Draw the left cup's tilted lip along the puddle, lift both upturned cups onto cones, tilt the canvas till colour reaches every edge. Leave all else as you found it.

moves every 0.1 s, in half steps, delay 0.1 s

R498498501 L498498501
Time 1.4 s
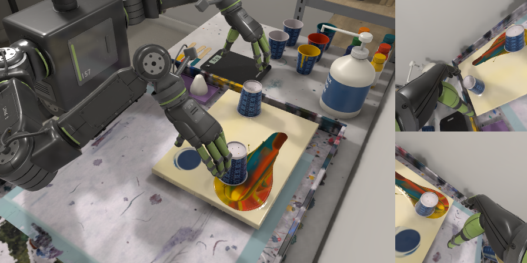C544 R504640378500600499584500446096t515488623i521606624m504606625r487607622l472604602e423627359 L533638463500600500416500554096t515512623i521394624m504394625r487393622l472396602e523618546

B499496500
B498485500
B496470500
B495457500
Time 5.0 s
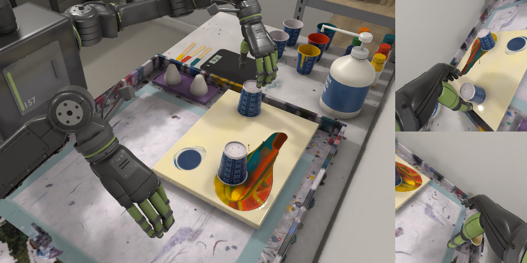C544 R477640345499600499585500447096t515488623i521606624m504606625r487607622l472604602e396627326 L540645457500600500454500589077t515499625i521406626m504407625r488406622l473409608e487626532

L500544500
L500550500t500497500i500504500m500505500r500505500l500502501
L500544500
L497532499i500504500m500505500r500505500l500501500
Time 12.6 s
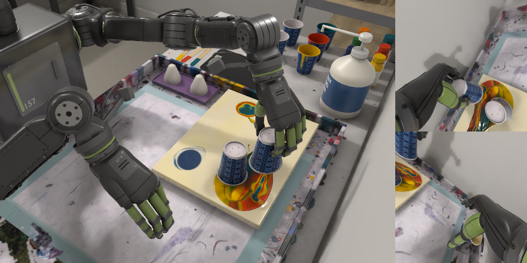C544 R476640344499600499585500447096t515488623i521606624m504606625r487607622l472604602e396627326 L541634381504600506454496589045t515485625i521427625m505425625r488430622l472428609e491613458

hold
L498500505
hold
L500500504
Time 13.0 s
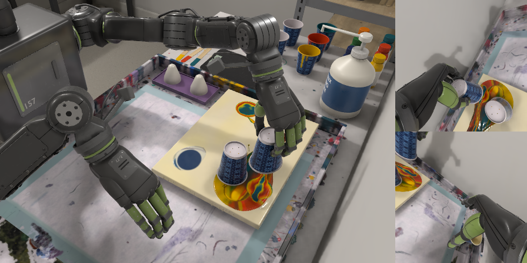C544 R476640344499600499585500447096t515488623i521606624m504606625r487607622l472604602e396627326 L541634381504600507454496589044t515485625i521427625m505425625r488431622l472428609e491613458

hold
hold
L490488516
L483476533500502500500
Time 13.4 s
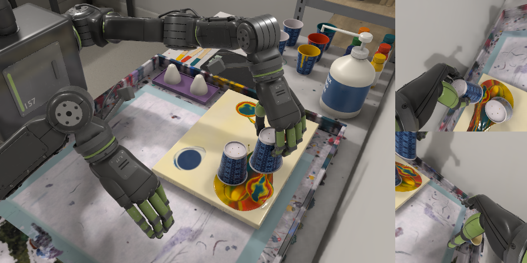C544 R476640344499600499585500447096t515488623i521606624m504606625r487607622l472604602e396627326 L541634382504600507454496589044t515485625i521427625m505425625r488431622l472428609e491613459

L475468557498504501500
L464468576498504501500
L457478590498506501500e524514593
L454492596498506501500e518522600
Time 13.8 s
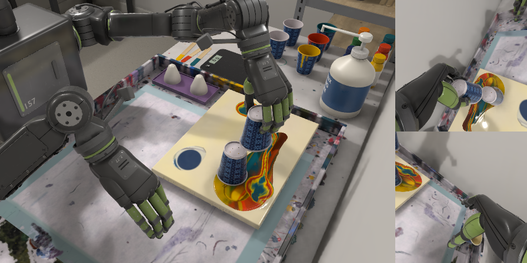C544 R476640345500600499585500447096t515488623i521606624m504606625r487607622l472604602e396627326 L534628395504600506456497590044t515485625i521427625m505425625r488431622l472428609e496615472

L455502598499506503500t501492499i500504500e510526602
L454506596499506503500
L451510595499506503500
L452510597499506503500
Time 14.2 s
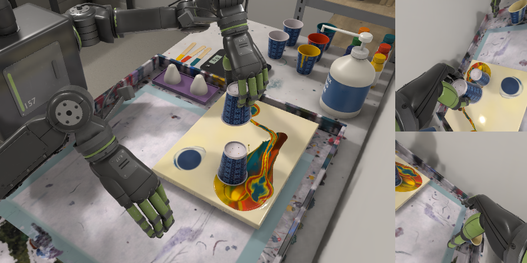C544 R476640345499600499585500447096t515488623i521606624m504606625r487607622l472604602e396627326 L524629416504600504460498592044t516485625i521427626m505425625r488431622l472428609e499620494

L454508596499506503500
L453508595501506502500
L451510595501506502500
L451510595499506503500
